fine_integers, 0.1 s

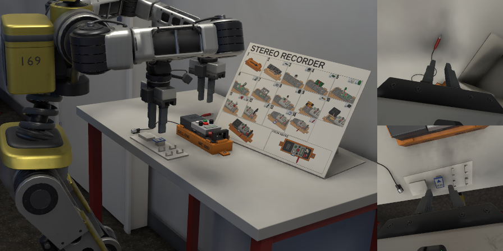R 274 35 64, -1 0 -100, 29 -96 0, 40. L 494 235 75, 0 -1 -100, 53 -85 0, 24. Base. Camera -181 -1461 615, 32 89 -33, 94 -33 4
27433,3533,6400,31078,4553,-116,3975,49437,23537,7549,30131,8678,-106,2423,0,0,0

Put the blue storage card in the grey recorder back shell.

27449,3510,6394,31078,4552,-117,3975,51200,25681,5964,30689,6570,-15,2423,-8,-2,0
